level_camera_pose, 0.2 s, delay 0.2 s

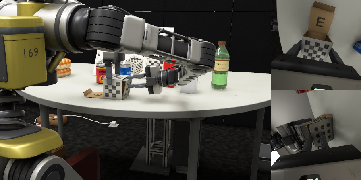R -17 268 1191, -95 17 27, 16 99 -4, 25. L -88 262 1209, 0 100 0, 27 0 96, 86. Base. Camera 338, 0 25 97, 100 -1 0
R496567548405517527516599496025 L478565552500600500527500596086 B500500500

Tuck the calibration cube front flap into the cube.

R494564548405517526517598495024 L478566552500600500527500596060
